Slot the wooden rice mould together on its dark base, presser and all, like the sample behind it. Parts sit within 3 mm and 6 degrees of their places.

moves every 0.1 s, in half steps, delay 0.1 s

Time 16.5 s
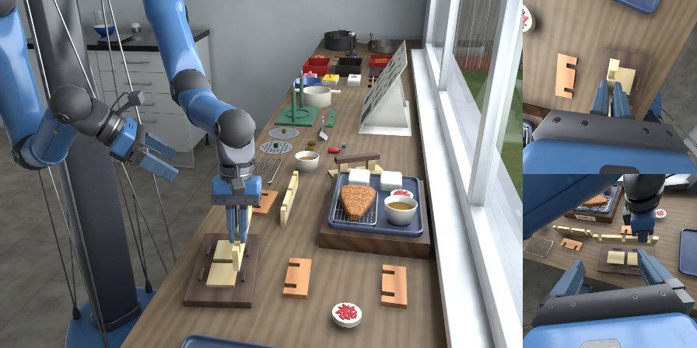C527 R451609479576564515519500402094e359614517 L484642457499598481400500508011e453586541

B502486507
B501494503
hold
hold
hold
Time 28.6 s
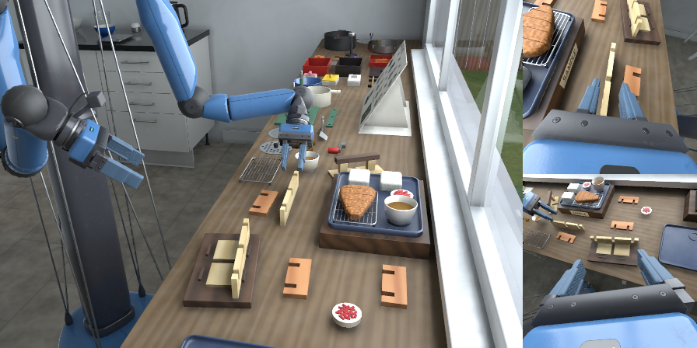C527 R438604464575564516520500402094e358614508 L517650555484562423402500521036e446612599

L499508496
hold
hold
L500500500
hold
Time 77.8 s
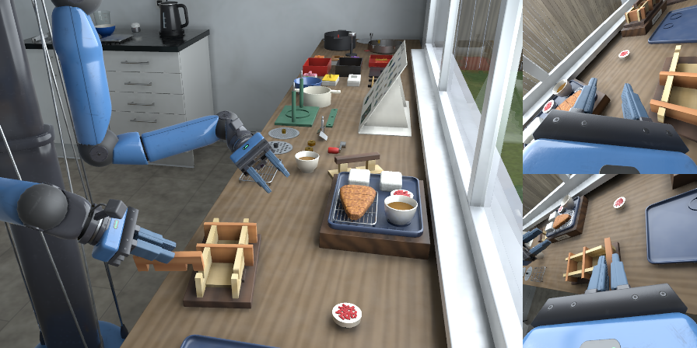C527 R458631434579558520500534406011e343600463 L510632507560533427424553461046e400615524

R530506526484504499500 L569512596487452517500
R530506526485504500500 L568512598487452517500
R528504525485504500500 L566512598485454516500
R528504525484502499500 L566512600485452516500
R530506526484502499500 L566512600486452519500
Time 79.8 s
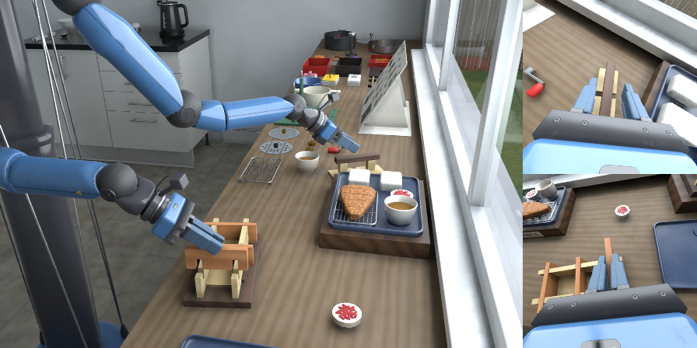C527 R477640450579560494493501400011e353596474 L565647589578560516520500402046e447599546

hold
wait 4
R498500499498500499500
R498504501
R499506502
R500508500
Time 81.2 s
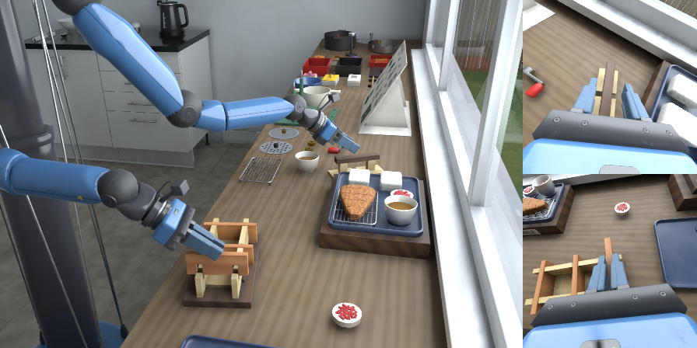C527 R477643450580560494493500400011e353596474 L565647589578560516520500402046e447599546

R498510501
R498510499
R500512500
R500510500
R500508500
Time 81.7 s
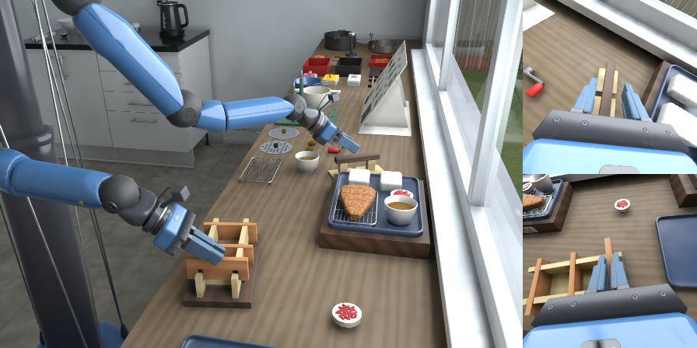C527 R476646450580560494493500400011e354596474 L565647589578560516520500402046e447599546

R498510499
R498510499
R500510500
R501510498
R501510498
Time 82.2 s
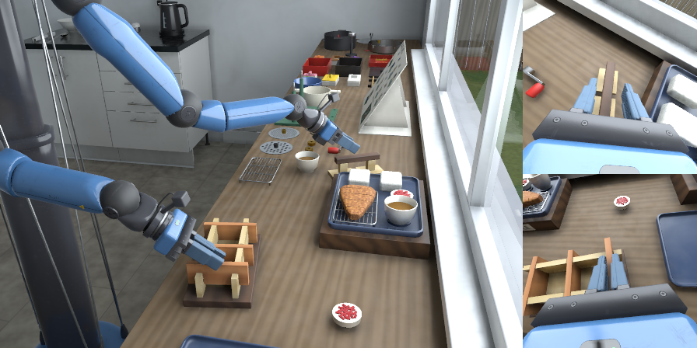C527 R476649450580560494493500400011e355595473 L565647589578560516520500402046e447599546

R500510500
R500510500
R500510500
R498510499
R498508499
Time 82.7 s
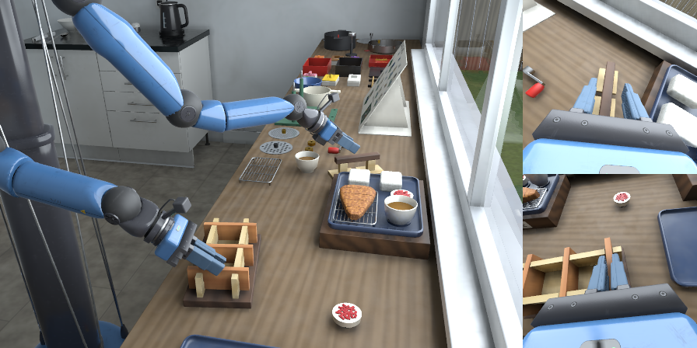C527 R476652450580560494493500400011e356594473 L565647589578560516520500402046e447599546

R500508500
R500508500
R500506500
hold
R500504500500500500500
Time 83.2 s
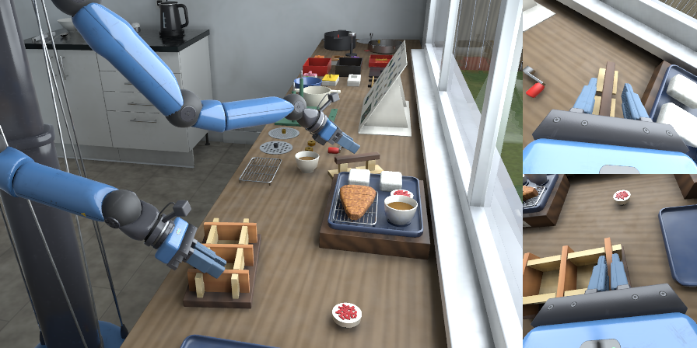C527 R477654450580560494493500400011e357593473 L565647589578560516520500402046e447599546

hold
hold
R500500500
hold
hold
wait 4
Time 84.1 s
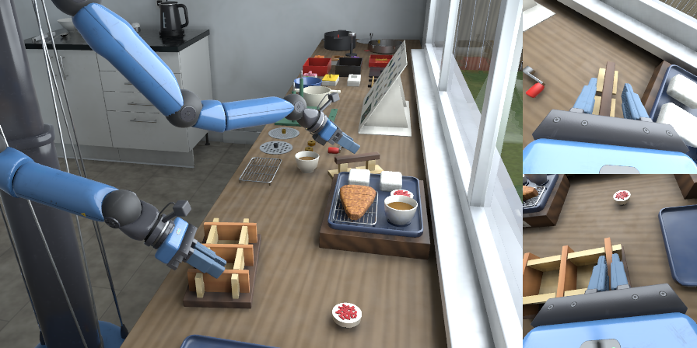C527 R477654450580560494493500400011e356594473 L565647589578560516520500402046e447599546

hold
R500500500500500500524 L508508502
L515518505
L522526505
R500498500 L524532505500500500467
R500494500 L517526505
R498488499 L508516502
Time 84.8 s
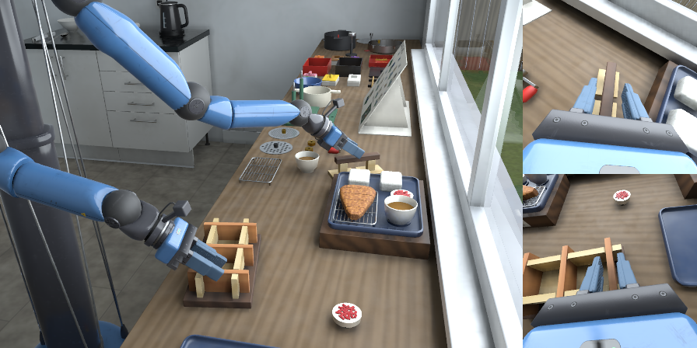C527 R477653450580560494493500400035e356594473 L570653590578560516520500402044e455593549

R498470499 L502506501
R498452499
R500454500
R500468500
R500484500
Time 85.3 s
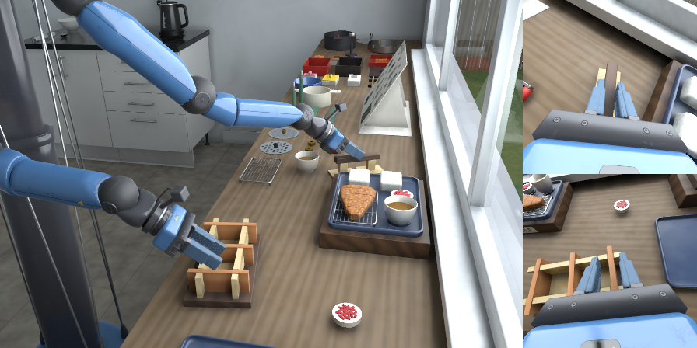C527 R476644450580560494493500400035e353596474 L571655590578560516520500402021e456592550

R500494500
hold
hold
R490496497 L498490499
R479494494 L498478499
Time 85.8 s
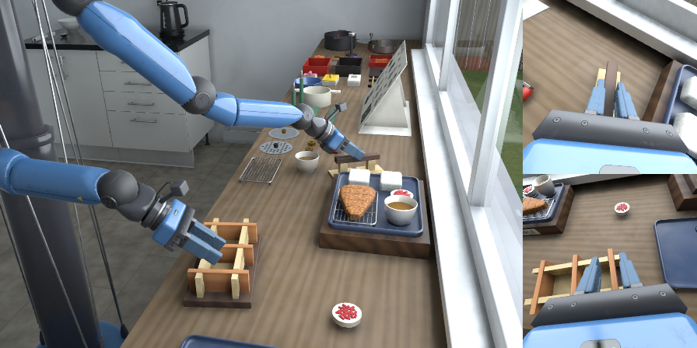C527 R476643449580560494493500400035e352597474 L571654590578560516520500402021e456592549

R464490487 L497464495501502498500
R451486481 L491450487501506498500
R446484479 L479440473500510500500
R447484482 L469434459500516500500
R460488486 L459436442500524500500
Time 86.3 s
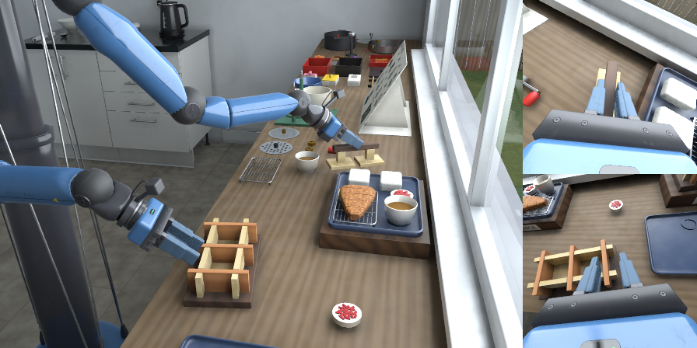C527 R463639445580560494493500400035e341604474 L567641584579560511513500401021e447600546

R476492490 L453442429500532500500
R489496495 L447454421500536500500
L442464415500536500500
L438476410498538499500
L434486407498540499500
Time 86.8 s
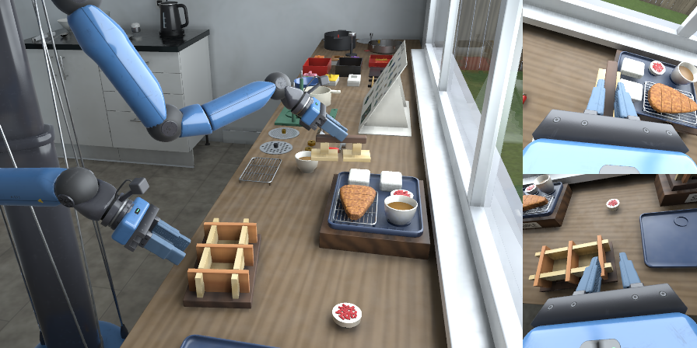C527 R460638444580560494493500400035e338605474 L551629563578561485481500402021e433608539

L432492406501542498500
L432494406500542500500
L431498406500542500500
L431502406498542499500
L431502406498542499500
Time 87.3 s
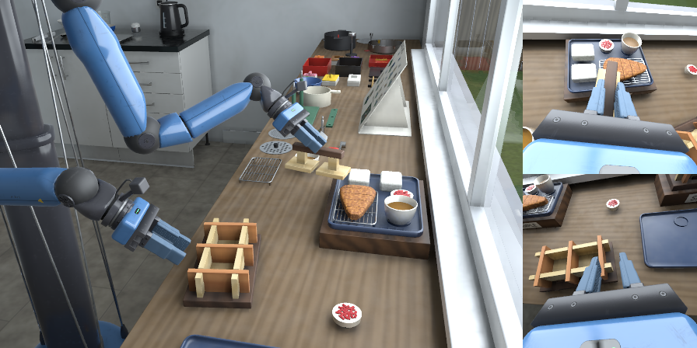C527 R460638444580560494493500400035e338605474 L531628537567560457445501416021e421613533

L431502406500542500500
L428504407500542500500
L426506406498540499500
L426506406498540501500
L427506409499542502500
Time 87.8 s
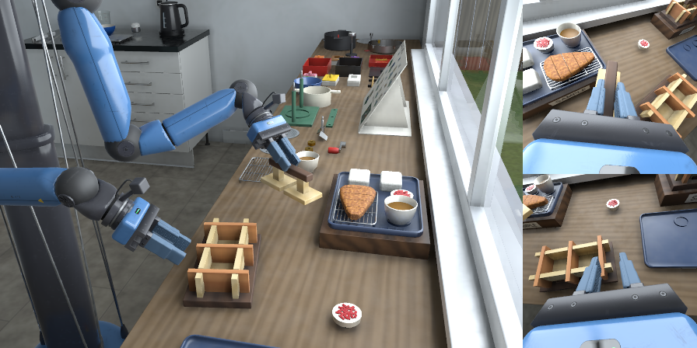C527 R460638444580560494493500400035e338605474 L511629512546561435418501443021e410615528

L427508409500542500500
L427508411500542500500
L425506410498542499500
L427506411498540499500
L426508413499540502500
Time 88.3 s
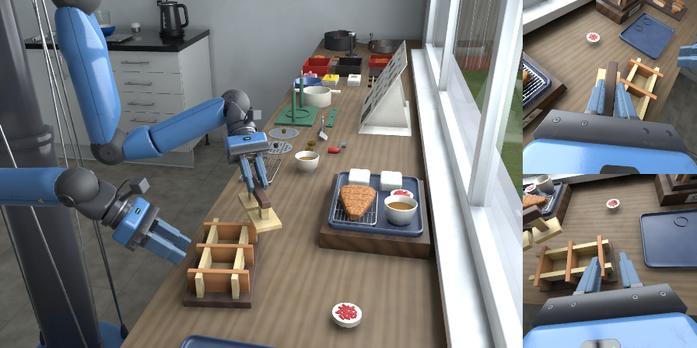C527 R460638444580560494493500400035e338605474 L491631487518561423403501478021e403615525

L429508418499540502500
L441512432498534499500
L454516446498526499500
L471518466499516502500
L484516483500508500500
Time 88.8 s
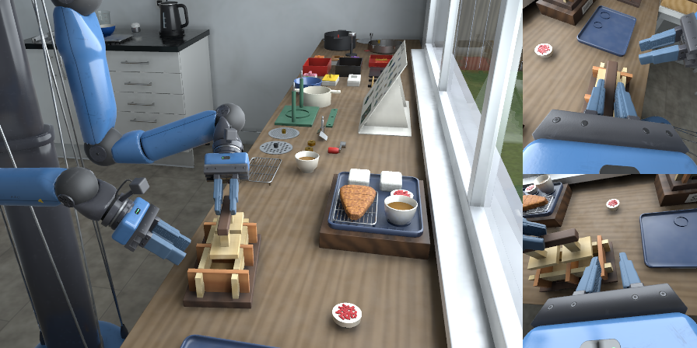C527 R460638444580560494493500400035e338605474 L476634470496561421400501505021e401615525

L494514492500504500500
L499510498
hold
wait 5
L499500502
L499500504498500501500
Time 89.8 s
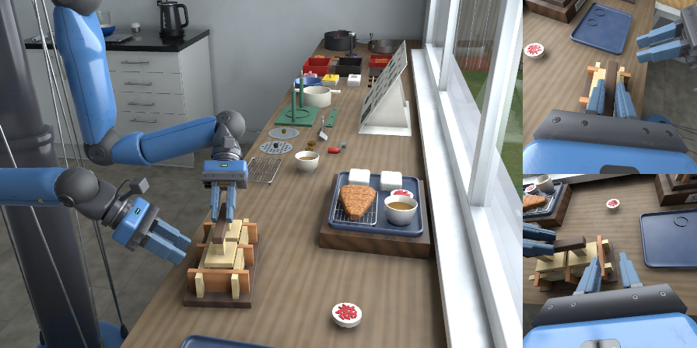C527 R460638444580560494493500400035e338605474 L476637469495561421400501507021e401615525

L499504504
L499508504
L499508502
L500508500
L500510500
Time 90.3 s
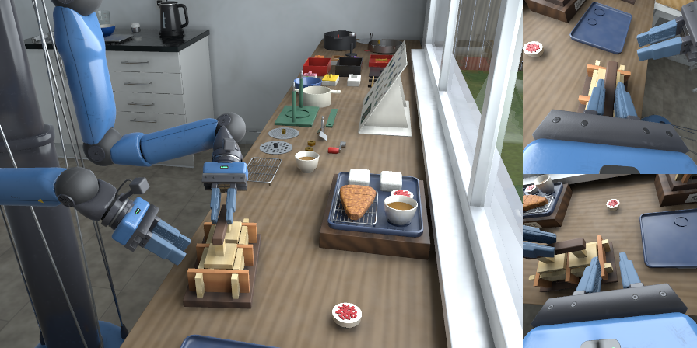C527 R460638444580560494493500400035e338605474 L476639470494560420400500507021e400615525

L500510500
L499510502
L499510502
L500508500
L498508499
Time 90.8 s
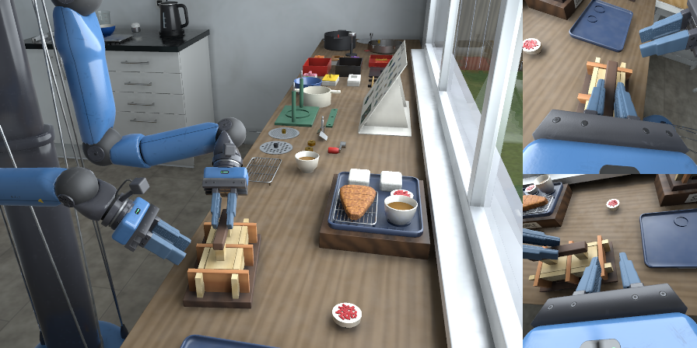C527 R460638444580560494493500400035e338605474 L476642470494560420400500507021e400615525

L498510499
L500510500
L500510500
L500510500
L499510502
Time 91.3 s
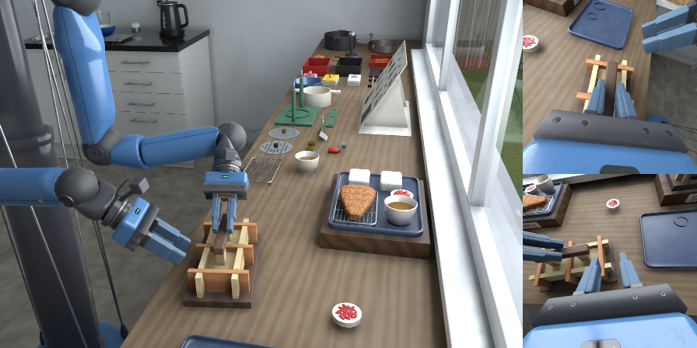C527 R460638444580560494493500400035e338605474 L475645470494560420400500507021e399615525

L499510502
L500510500
L498510499
L498508499
L500506500
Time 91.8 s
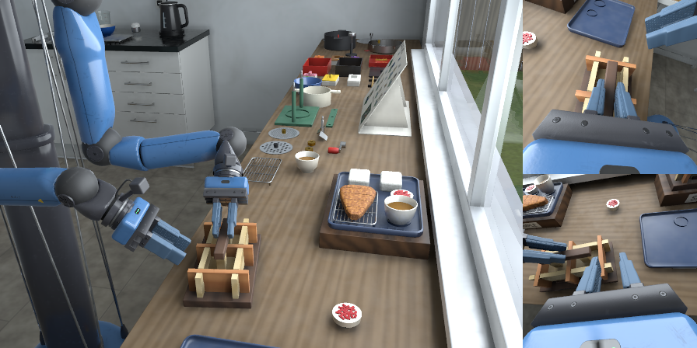C527 R460638444580560494493500400035e338605474 L475648470494560420400500507021e399615525

L500504500
hold
hold
L500502500500500500524
hold
hold
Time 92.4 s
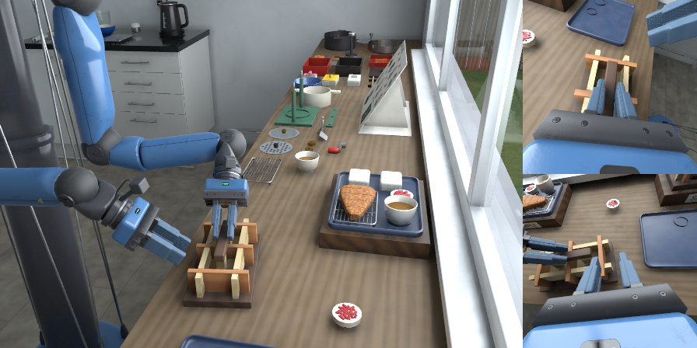C527 R460638444580560494493500400035e338605474 L475648470494560420400500507025e399615525

L500500500
hold
hold
R496496501 L499494502
R487492500 L499486502
R477488501 L499472502
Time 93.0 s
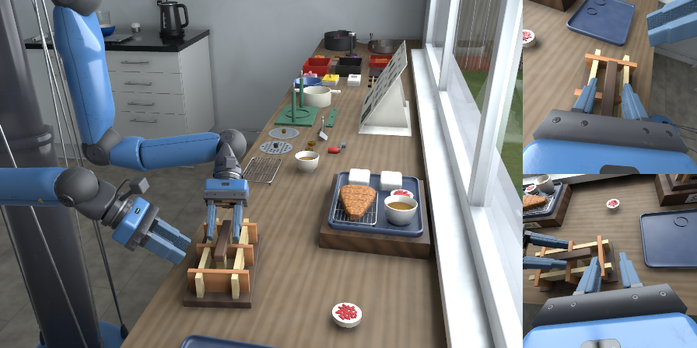C527 R459638444580560494493500400035e337606475 L475648470494560420400500507045e399615525

R465482504 L500458506
R455476503 L500446519
R447470503 L502438534
R444468504 L503438545
R451472504 L503446551
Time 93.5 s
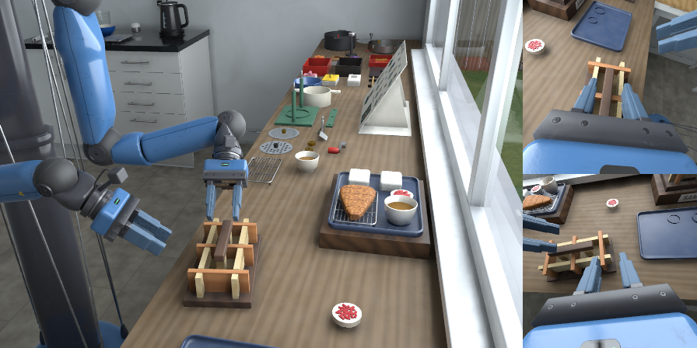C527 R448631444580560494493500400035e326610477 L476634476495560420400500507045e401615525

R463478503 L502460547
R477486501 L502474534
R487494500 L502486520
R496498501
R498498499
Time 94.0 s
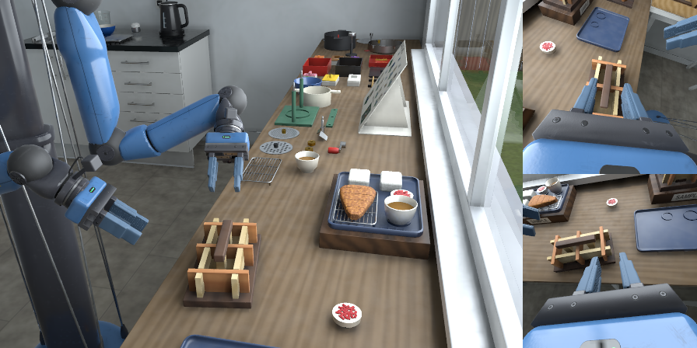C527 R440627445580560494493500400035e322612479 L477626485495560420400500507045e404615525

hold
R500500500
hold
hold
hold
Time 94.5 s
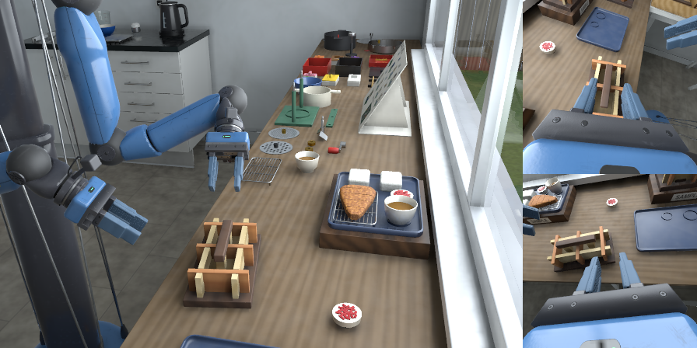C527 R440627445580560494493500400035e322612479 L476626485494560420400500507045e404615525

hold
hold
hold
hold
hold
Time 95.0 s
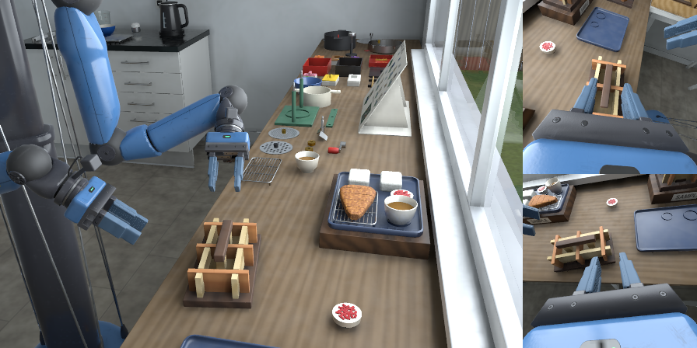C527 R440627445580560494493500400035e322612479 L477626485494560420400500507045e404615525

done
